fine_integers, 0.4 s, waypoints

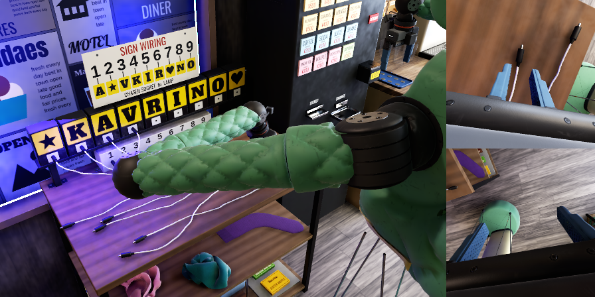R 507 -402 366, 0 0 -100, 0 -100 0, 110. L 645 39 78, 9 -41 -91, -98 -21 0, 30. Base. Camera -305 800 928, 71 -42 -57, -53 -85 -2
50742,-40201,36586,31411,-10,-32,11000,64474,3869,7794,21989,-17823,4806,3041,0,0,0

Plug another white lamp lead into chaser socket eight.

50754,-40229,36574,31404,-10,-43,11000,64918,2280,4813,22278,-17468,4896,3041,-1,2,-2
